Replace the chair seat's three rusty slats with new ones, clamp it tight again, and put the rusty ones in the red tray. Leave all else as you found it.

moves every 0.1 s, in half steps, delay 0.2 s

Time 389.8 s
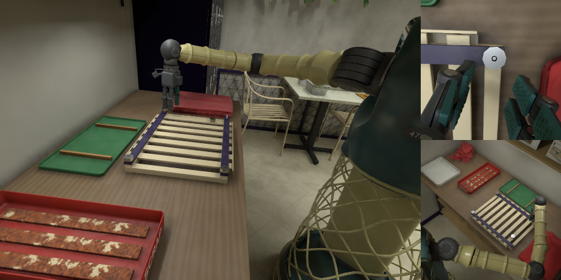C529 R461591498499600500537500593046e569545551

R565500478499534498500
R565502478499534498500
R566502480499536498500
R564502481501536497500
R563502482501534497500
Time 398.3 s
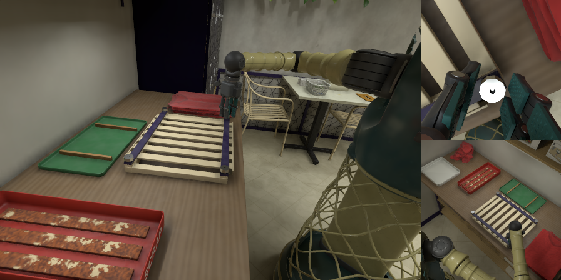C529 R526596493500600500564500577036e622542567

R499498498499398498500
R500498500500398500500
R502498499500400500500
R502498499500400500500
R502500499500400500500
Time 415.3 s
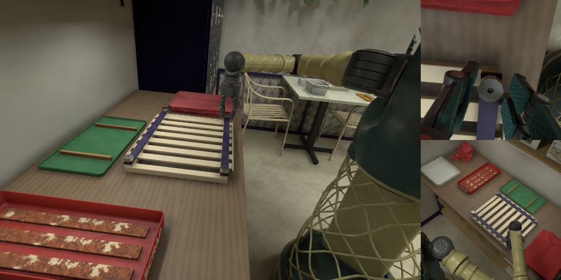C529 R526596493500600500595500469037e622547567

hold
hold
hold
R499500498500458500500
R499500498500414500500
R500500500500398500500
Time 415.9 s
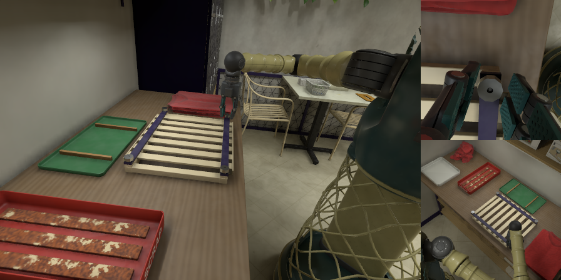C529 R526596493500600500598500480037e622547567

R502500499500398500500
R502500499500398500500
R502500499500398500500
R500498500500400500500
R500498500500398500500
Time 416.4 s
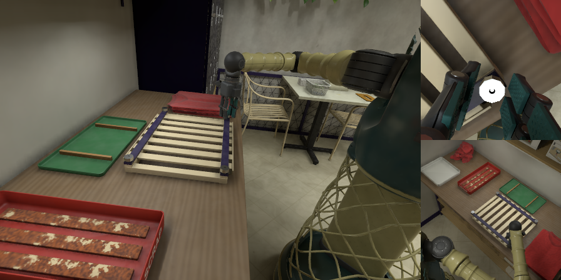C529 R526596493500600500573500568037e622543567

R500500500502398499500
R500500500502398499500
R502500499500398500500
R502500499500398500500
R502498499500398500500
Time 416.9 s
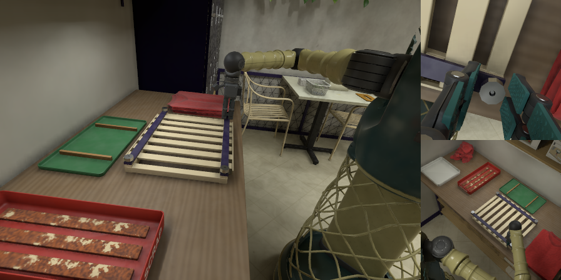C529 R526597493500600501497499600037e621540567

R499498498499398498500
R500498500499400498500
R500500500500400500500
R502500499500398500500
R502498499500398500500e497478499
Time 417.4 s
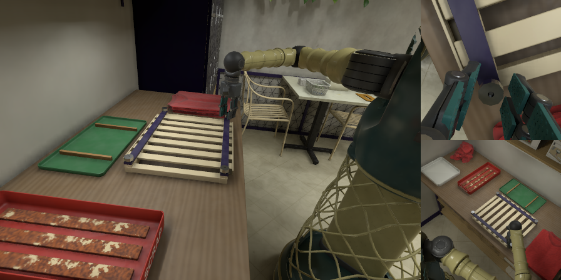C529 R526597493500600500417500555037e621537568

R502498499500398500500
R502500499502398499500
R500500500502400499500
R500498500500400500500
R502498499499398498500
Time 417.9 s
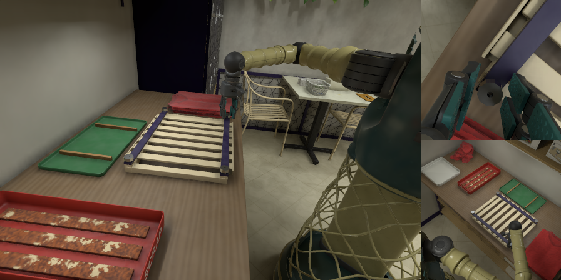C529 R526597493500600501410500455037e621532568

R502498499500402500483
R499500498500434500500
hold
R501498497500530500500
R501498497500576500500
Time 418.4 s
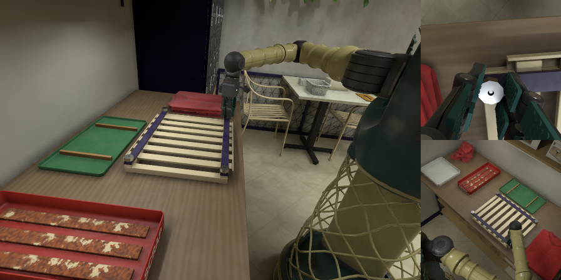C529 R526597494500600500458500409024e621531568

R501498497500598500500
R502498496501602502500
R502498496501604502500
R501498497498604501500
R501498497498604501500
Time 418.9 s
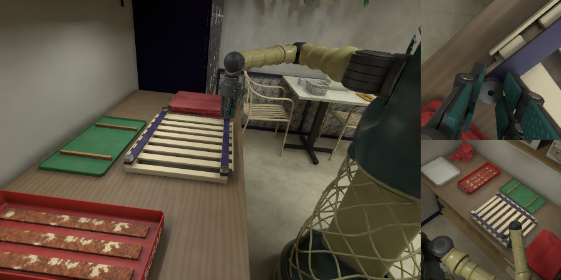C529 R526597493500600501405500469024e621533568

R502498496499604503500
R501498494499604503500
R501498494499604503500
R502498496498604501500e502506499
R502498496500604500500
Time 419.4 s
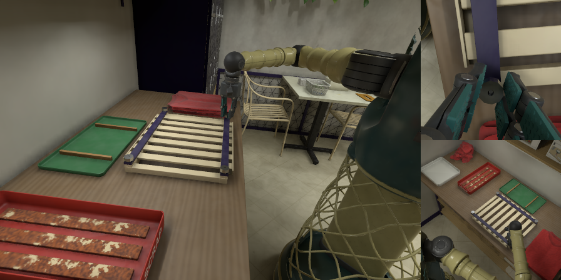C529 R526597494500600500420500560024e621537568

R502498496500604500500
R502498496501602502500
R502498496501602502500
R502498496499602503500
R501498494498604501500
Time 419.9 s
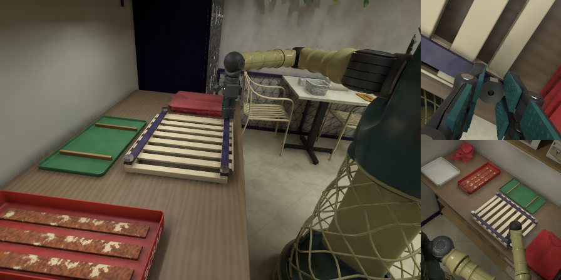C529 R526597494500600501493499600024e621538568

R502498496500604500500
R501498494500602500500
R501498494500604500500
R502498496499604503500
R502498496499602503500
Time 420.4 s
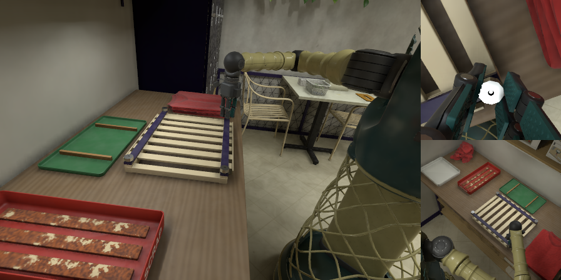C529 R526597494500600500583500556024e621543567

R502498496500602500500
R501498494500602500515
R501498494498578501512
R501498497498538501500
R500498500500484500500
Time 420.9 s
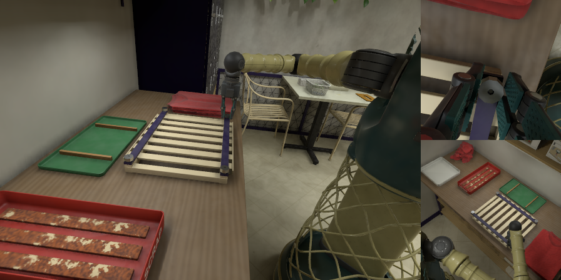C529 R526597493500600501597500476035e622547567

R500500500502434499500
R502500499502406499500
R502498499499398498500
R502498499499398498500
R500500500500400500500
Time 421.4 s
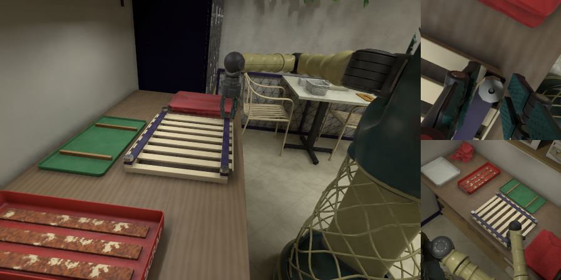C529 R526597493500600501598500518036e622546567

R500500500500398500500
R502498499500398500500
R502498499500398500500
R500498500500398500500
R500500500500398500500
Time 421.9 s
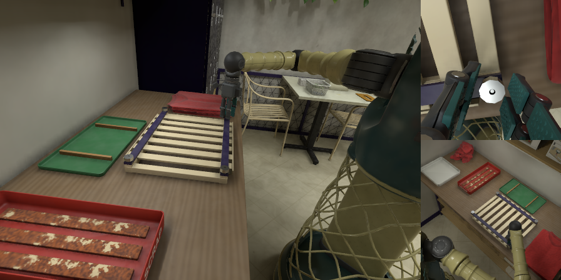C529 R526597493500600500543500590036e622542567

R502500499500398500500
R502498499500400500500
R499498498500400500500
R499498498502398499500
R502500499502400499500
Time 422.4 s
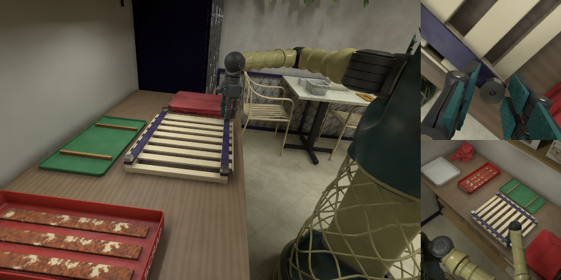C529 R526597493499600500443500582036e622538568

R502500499499398498500
R502498499499398498500
R500498500500398500500
R500500500500398500500
R502500499502400499500
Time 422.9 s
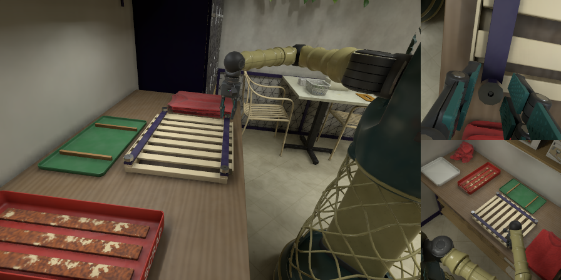C529 R526596493500600500401500510036e621535568

R502498499502400499500
R502498499500400500500
R500498500499398498500e501486502
R500498500500416500500
R500500500500456500500
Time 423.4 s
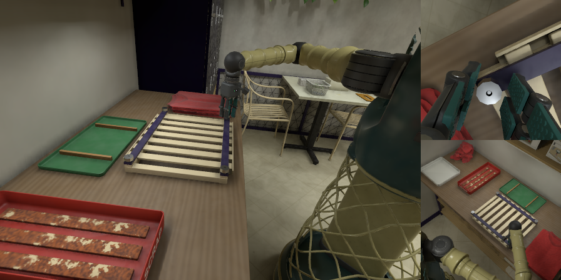C529 R526596493500600500441500420036e621532568

R502500499
hold
hold
R500500500500502500483
R500500500500510500500
R502500499500544500500
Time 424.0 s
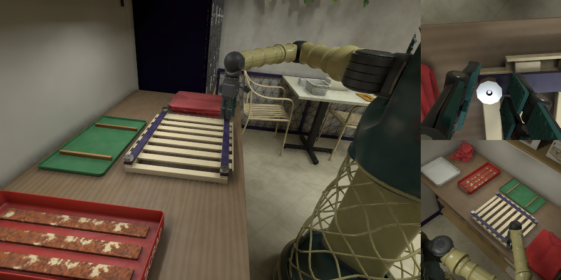C529 R526597493500600500457500410036e621531568

R502498499501580502500
R502498499501598502500
R502500499500602500500
R501500497500602500500
R501500497498600501500e499504498
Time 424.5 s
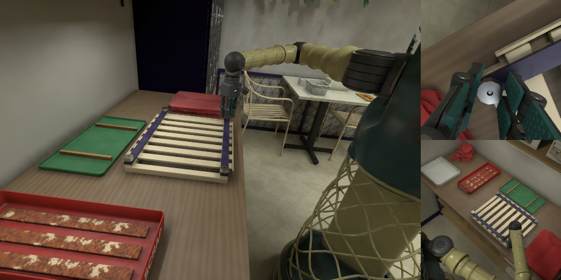C529 R526597493500600501413500450024e621533568

R501500497498602501500
R501500497500602500500
R501500497500602500500
R501500497501602502500
R501500497499600503500
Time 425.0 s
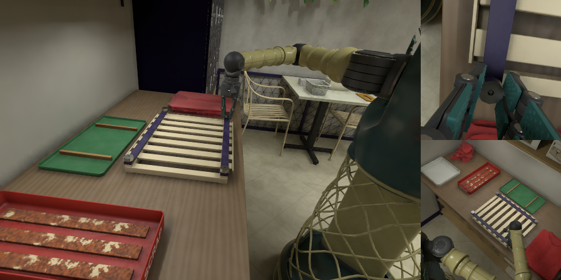C529 R526597493500600500405500532024e621535568

R501500497499602503500
R501500497501602502500
R502500496500602500500
R502500496500602500500
R502500496499602503500
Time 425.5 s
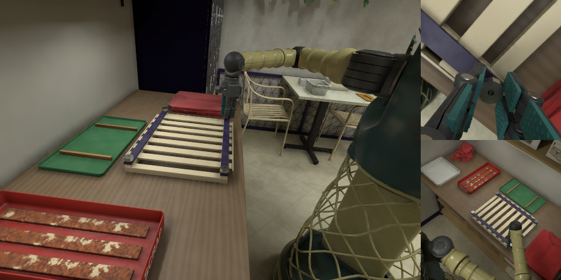C529 R526597493500600501481500598023e621539568

R502498496499600503500
R502498496500600500500
R502498496500602500500
R501498494500602500500
R501498494498602501500
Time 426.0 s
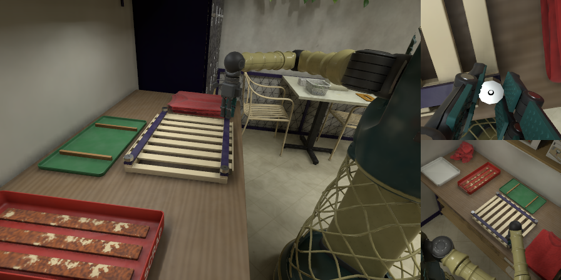C529 R526597494500600501568500573023e622543567

R501498494498600501500
R502498496498600501500
R502498496500600500515
R501498494500568500513
hold
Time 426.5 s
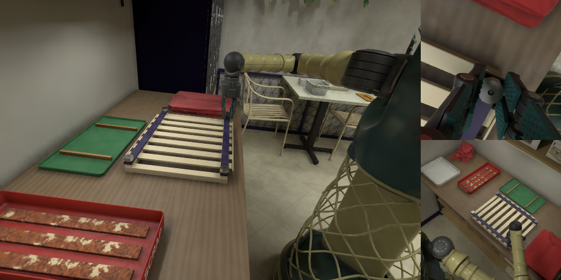C529 R526597494500600500600500496023e622547567

R500500500500474500500
R501500502500428500500
R502498499500404500500
R501498497500398500500
R499500498500398500500
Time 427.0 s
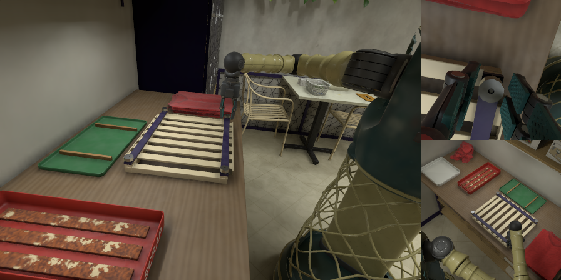C529 R526597493500600500600500491037e621547567

R500500500500398500500
R502498499500398500500
R502498499499398498500
R500500500499398498500e498480501
R500500500500398500500
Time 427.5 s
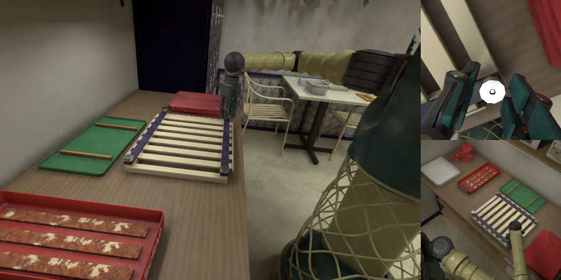C529 R526597493500600500558500582037e621542567

R502498499500398500500
R502498499500398500500
R500500500500398500500
R500500500500398500500
R502498499500398500500
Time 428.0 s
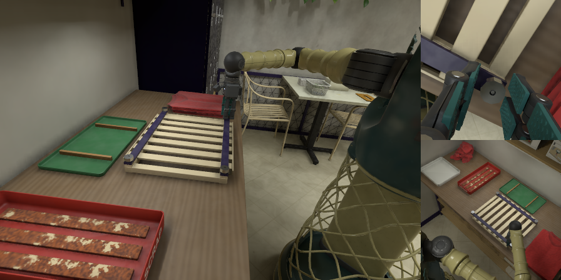C529 R526597493500600500467500594037e621538568

R502498499500398500500
R500498500500400500500
R500498500500400500500
R502500499502398499500
R502500499502398499500
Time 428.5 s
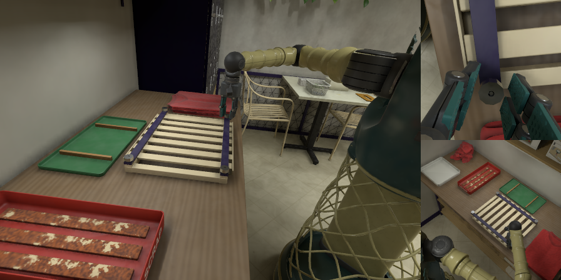C529 R526597493499600500407499537037e621535568

R502500499499398498500
R500498500499398498500
R500498500500398500500
R502498499500400500483
R502500499500426500500
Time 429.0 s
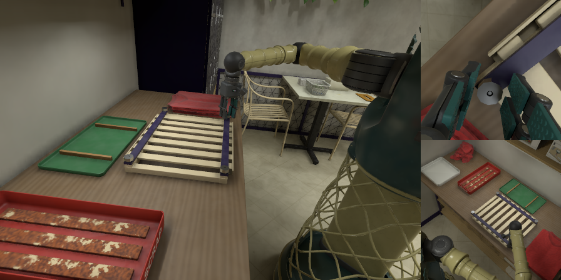C529 R526597493500600500416500446037e621532568

R500500500500468500483
R501500497500520500500
R501500497500568500500
R501500497500594500500
R501500497501602502500
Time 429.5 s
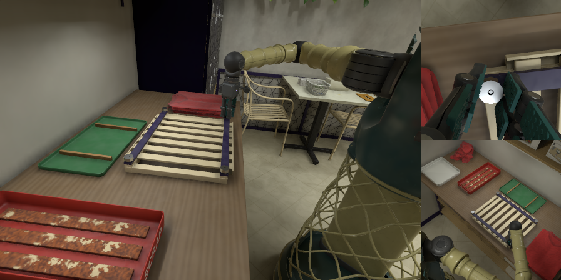C529 R526597493500600500442500418023e621532568

R501500497501604502500e500506500
R501500497500604500500
R501500497498604501500
R501500497498604501500
R501500497499604503500
